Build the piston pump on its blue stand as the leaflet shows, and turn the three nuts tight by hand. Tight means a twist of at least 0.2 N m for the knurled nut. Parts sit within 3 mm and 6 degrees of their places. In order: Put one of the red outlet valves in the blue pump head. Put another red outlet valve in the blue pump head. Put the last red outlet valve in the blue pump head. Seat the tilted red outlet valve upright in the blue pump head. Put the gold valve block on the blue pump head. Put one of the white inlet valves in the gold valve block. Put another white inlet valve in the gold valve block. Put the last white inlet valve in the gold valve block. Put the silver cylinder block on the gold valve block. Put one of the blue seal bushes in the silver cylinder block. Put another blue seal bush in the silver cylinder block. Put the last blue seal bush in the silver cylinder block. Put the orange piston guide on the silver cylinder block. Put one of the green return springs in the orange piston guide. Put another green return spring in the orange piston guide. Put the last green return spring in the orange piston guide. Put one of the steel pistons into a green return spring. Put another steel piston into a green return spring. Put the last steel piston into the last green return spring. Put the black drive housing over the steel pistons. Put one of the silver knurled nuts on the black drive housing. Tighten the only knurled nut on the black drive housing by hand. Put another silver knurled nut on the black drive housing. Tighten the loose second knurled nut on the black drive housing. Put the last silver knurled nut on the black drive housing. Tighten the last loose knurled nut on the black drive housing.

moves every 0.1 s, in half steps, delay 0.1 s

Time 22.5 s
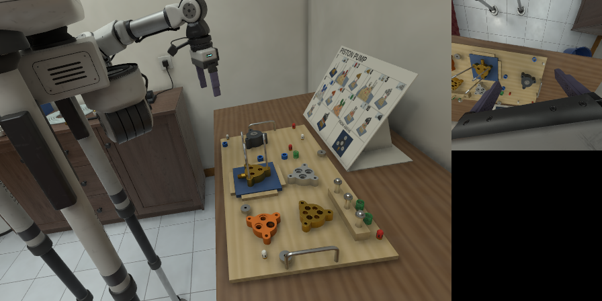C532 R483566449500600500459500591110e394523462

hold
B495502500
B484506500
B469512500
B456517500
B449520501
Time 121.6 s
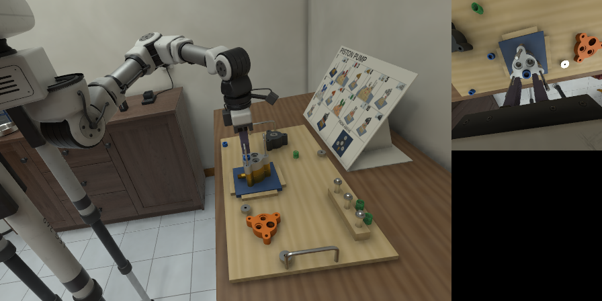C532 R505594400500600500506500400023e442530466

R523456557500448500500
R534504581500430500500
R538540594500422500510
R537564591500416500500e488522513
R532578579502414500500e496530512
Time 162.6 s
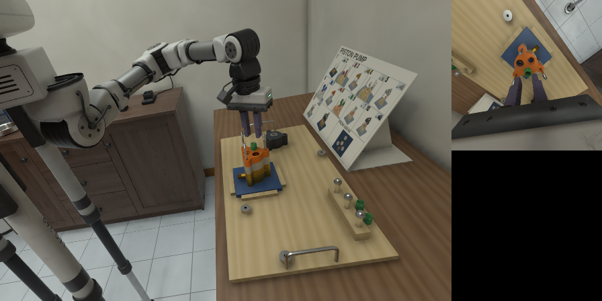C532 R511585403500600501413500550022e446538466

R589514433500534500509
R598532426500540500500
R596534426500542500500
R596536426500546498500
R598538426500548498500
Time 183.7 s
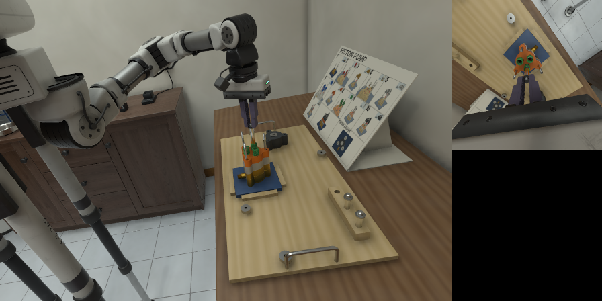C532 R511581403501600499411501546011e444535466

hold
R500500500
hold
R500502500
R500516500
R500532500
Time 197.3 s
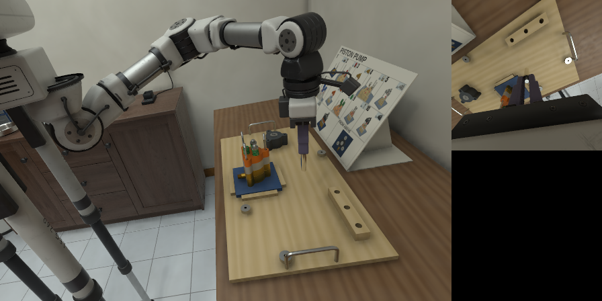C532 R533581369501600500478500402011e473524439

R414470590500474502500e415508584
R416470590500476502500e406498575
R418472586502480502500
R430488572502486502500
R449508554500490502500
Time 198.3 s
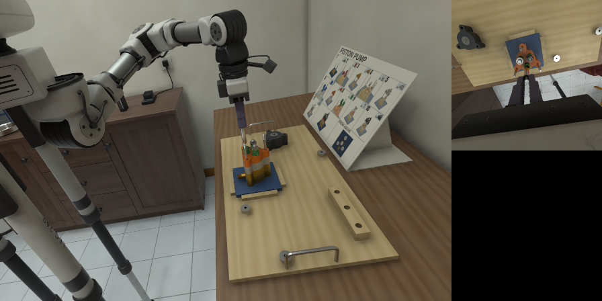C532 R505578400500600500504500400011e440525465

hold
hold
R502504498
R502510496
R500512498
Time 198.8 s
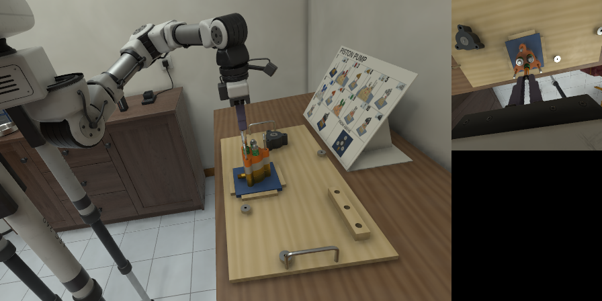C532 R505579400500600500504500400011e441525465

R500512500
hold
hold
hold
R500516500
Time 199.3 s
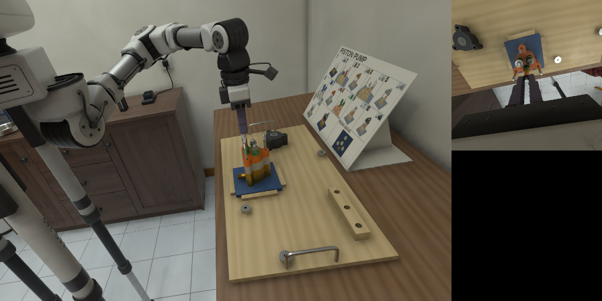C532 R505581400500600500504500400011e441526465

R500532500
R500546500
R498548498
R500538500
R500524500
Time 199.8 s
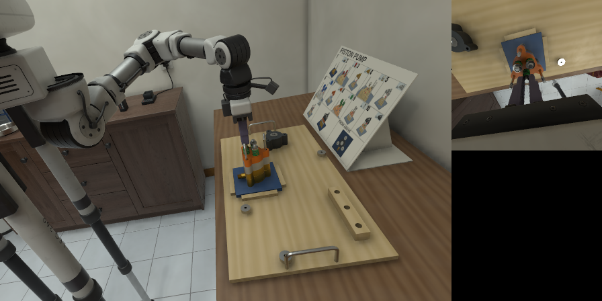C532 R505591400500600500504500400011e442530466

R500512500
hold
hold
R500500500500500500510
R500500500500500500507
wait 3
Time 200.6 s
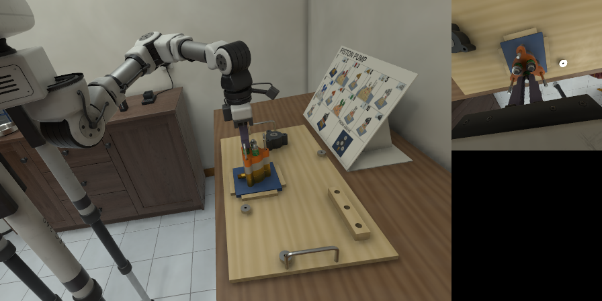C532 R505593400500600500504500400011e442531466

hold
R500496500
R502474500
R505450507500504500500
R521448539500522500500
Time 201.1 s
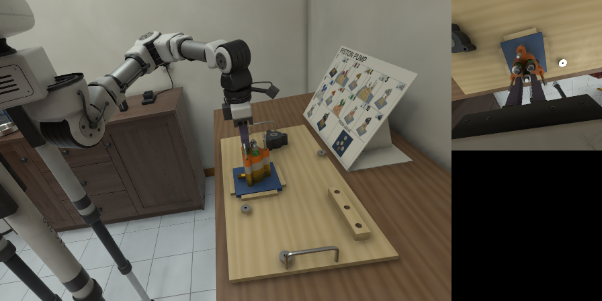C532 R505591400500600500504500400018e442530466

R539466574500542500500
R550504597500562500500
R555538606500576500540
R556556610500584500540
R556558610500586498540
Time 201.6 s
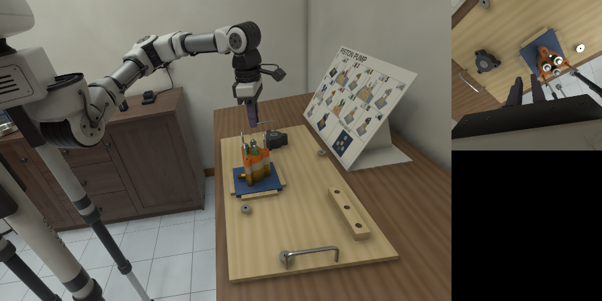C532 R515587418500600500463500407018e439535468

R556558610500584498540
R553558606502580498540
R544566582502564498540
R531572556502548498530
R516564530502528498500
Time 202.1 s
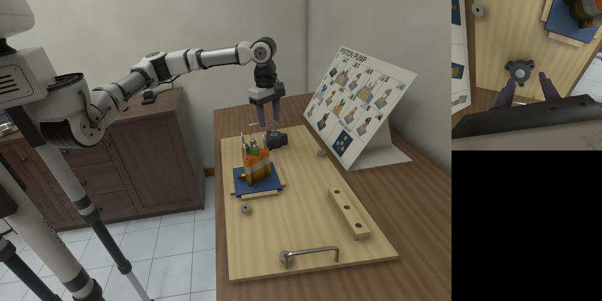C532 R528603445499600499412499452056e441547470

R507546511500514498500
R502524500
hold
hold
hold
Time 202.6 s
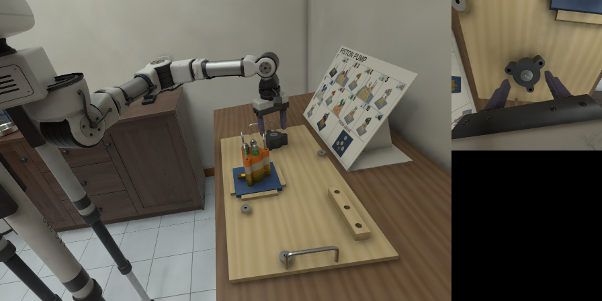C532 R531613448500600500406500465072e441552469

hold
hold
R500522502
R500542502502500502500
R500546502
R500534500500500500476
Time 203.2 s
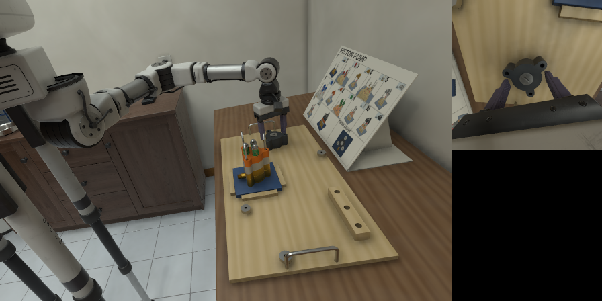C532 R530618449499600500406499465072e442554469

R500518500
hold
hold
hold
hold
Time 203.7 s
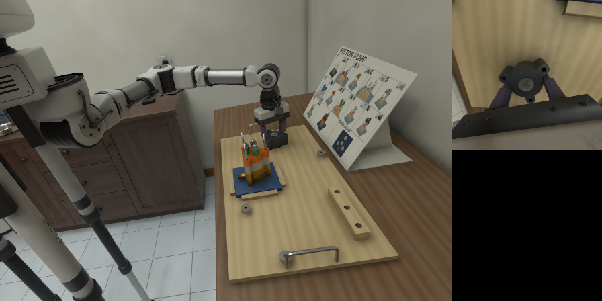C532 R531622449500600500406500465059e442556469

R500496500
R500472500500494500500
R500442500500484500500
R500406500502460500500e498456500
R498382498500436500500e500450498
R496376487500418500500e499442496
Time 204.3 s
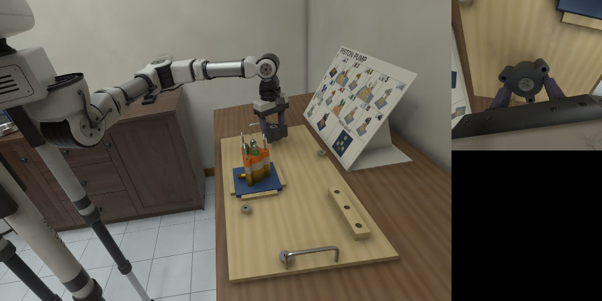C532 R530611449500600500412500452059e442551469

R487386472500408500500e497436494
R474412448500404500500
R463436429500402500500
R456458418500402500500
R455470412500402500500
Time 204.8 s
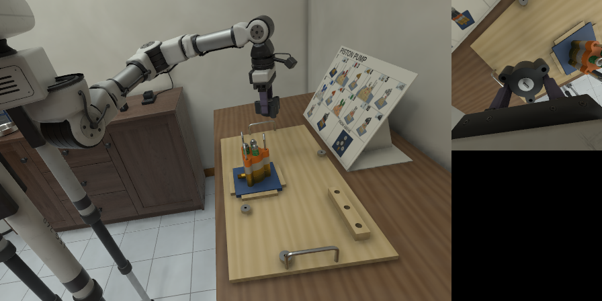C532 R526585439500600500474500403059e440536468

R453474409500402502500
R452472405498402502500
R449470399500404500500
R447472396500408500500e506464485
R451482407500424500500e515488490
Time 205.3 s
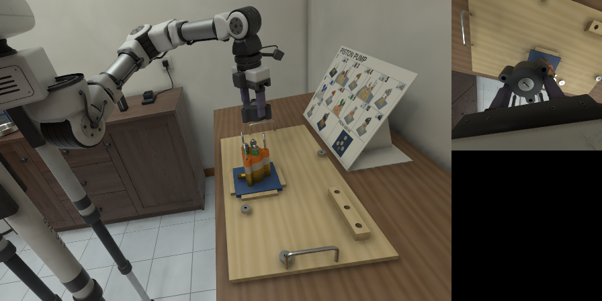C532 R513577415500600501558501418059e437523465

R461496424498444500500e515492490
R476510453498464500500e511494491
R487518476500480500500
R497520494500492502500
R500516498
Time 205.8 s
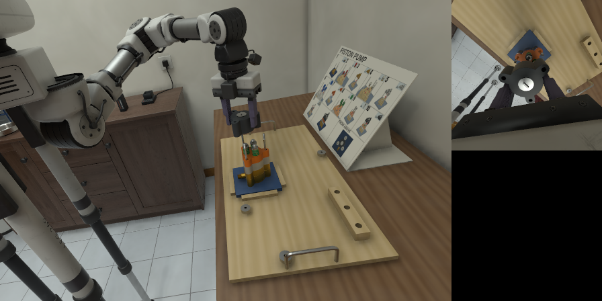C532 R504577398500600501588500452059e440521463

R502508500498498500500
R500502500
hold
hold
R514504502502500498500
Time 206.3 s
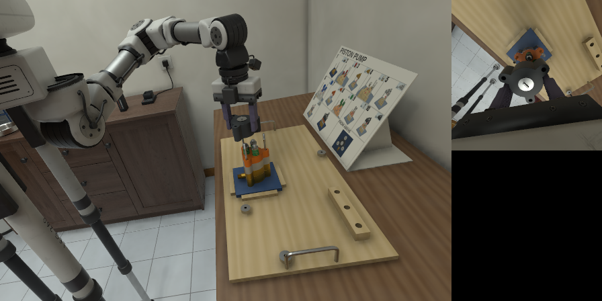C532 R504579398500600500589500454059e440522463

R526510503502500496500
R522512503501500496500
R510510501
R500510500
R500510498
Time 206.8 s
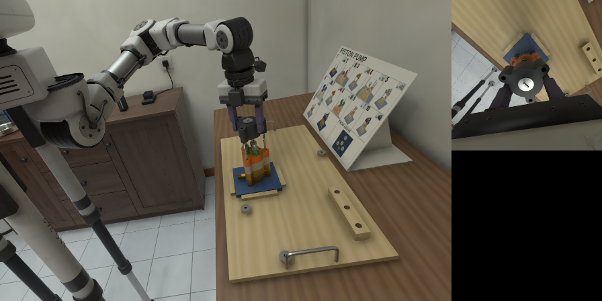C532 R508582399502600501589499454059e442522463

R500506500
R500500500
hold
hold
R500514500
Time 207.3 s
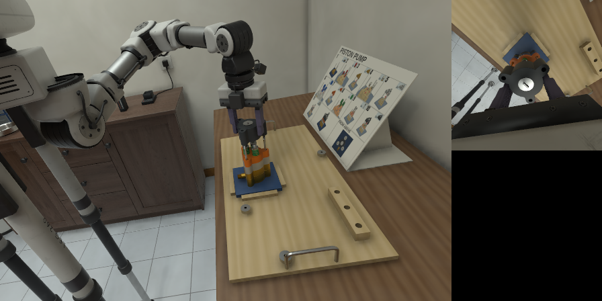C532 R508583399502600501589499454059e443523463

R500528500
R500538500
R500540500
R500534500
R500524500
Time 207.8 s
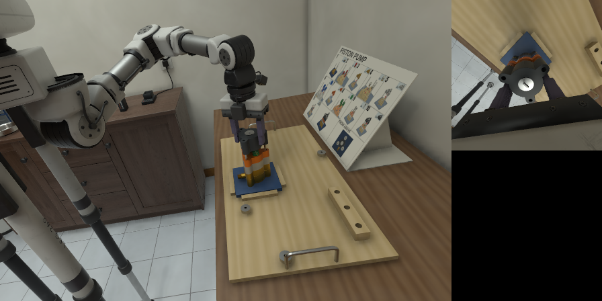C532 R508591399502600501589499454059e444526464

R500518500
R500514500
R500508500
hold
hold
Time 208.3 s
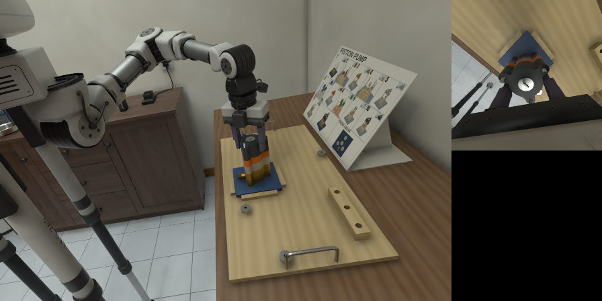C532 R508595399502600501589499454059e444528464

R500500500500500500510
R500500500500500500507
hold
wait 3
R500496500
R500476500
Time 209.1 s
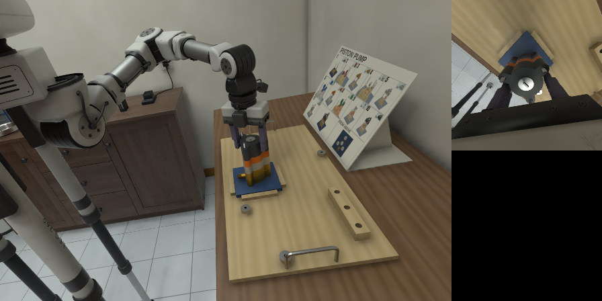C532 R508595399502600501589499454066e444528464

R497452494
R487444460502502500500
R476452420502506500500e539492477
R469474393500508500500e565516468
R466500389500508502474e572514461
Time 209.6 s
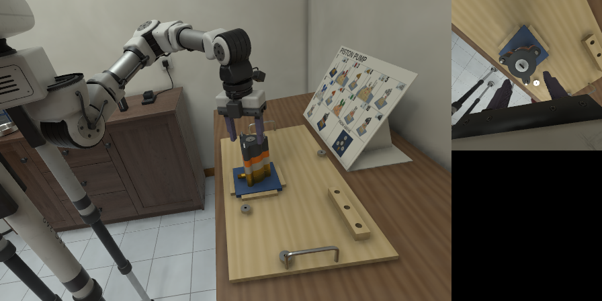C532 R505585390502600501588499452066e447524461

R470542405500510502500
R477580430500512502500
R488608464498510502500
R496616487498508502500
R500606500498508500500
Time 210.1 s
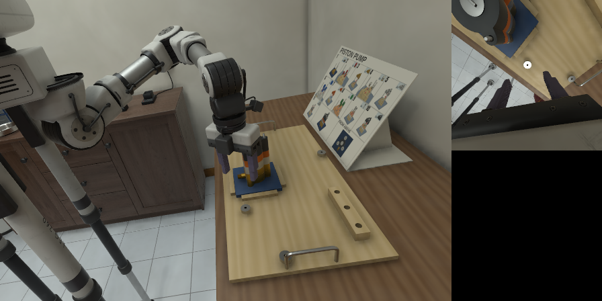C532 R499598370501600501583500445066e463530452

R500586500
R500558500
R500536500500502500500
R500518502
R500506500500500500500
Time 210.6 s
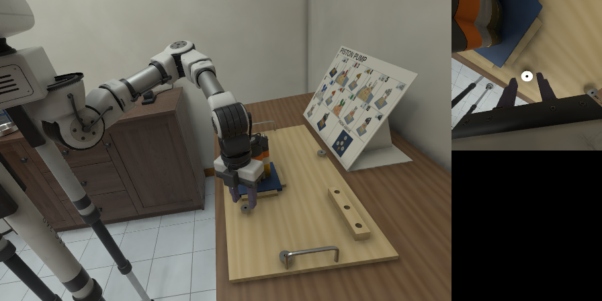C532 R499618369500600501581500441040e466540452

hold
hold
R500510500
R500522500
R500524500498500500500
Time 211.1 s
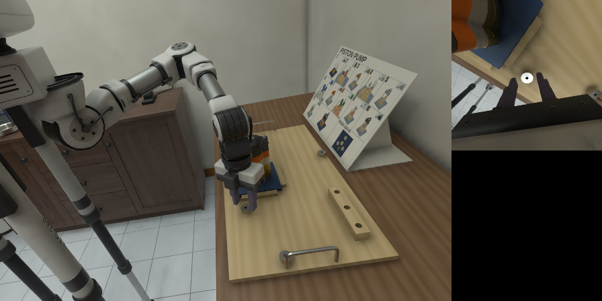C532 R499620369500600501581500441040e466540452

R500518500498500500475
R500510500
R500504500
hold
hold
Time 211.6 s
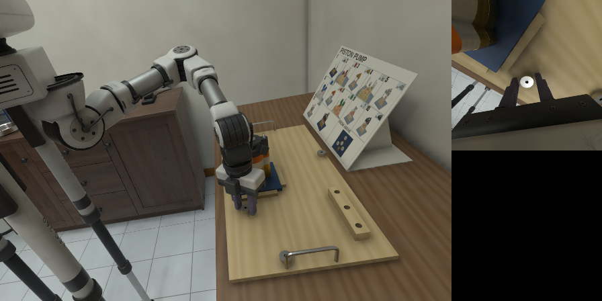C532 R499624369500600500581500441027e467543452

hold
R500496500500498500500
R500474500500496500500
R500446502500490500500e489478505
R501414506500468500500e481460508
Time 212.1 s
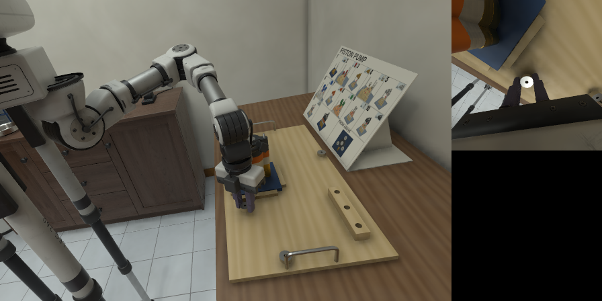C532 R499620369501600500582500443025e466542452

R504392515500446500500e470444512
R512384534500430500500e458434515
R515390552500422502500e447438519
R520402565500424502500e441444523
R522414567500434502500e443452519
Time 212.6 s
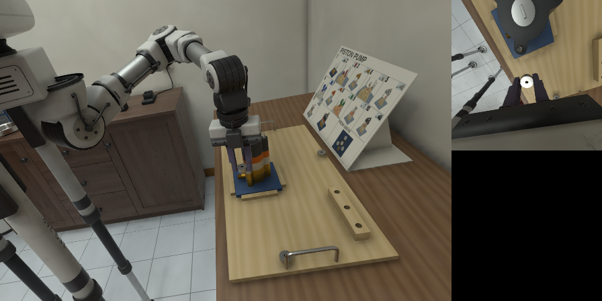C532 R501593378501600499600499494025e457528456

R519436559500454502500e456466512
R512458544502472500500e471480508
R507486525502486500500
R503506510
R502510500500500500500
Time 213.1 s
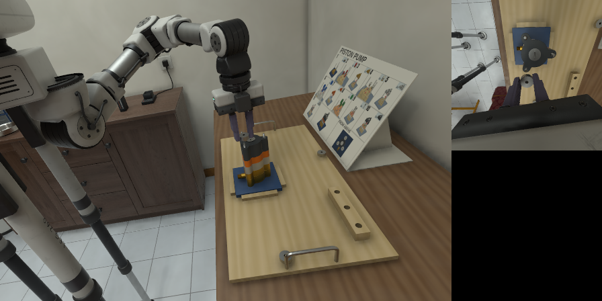C532 R505581389500600500597500525025e447520460

hold
R500502500
hold
hold
hold
R497504510
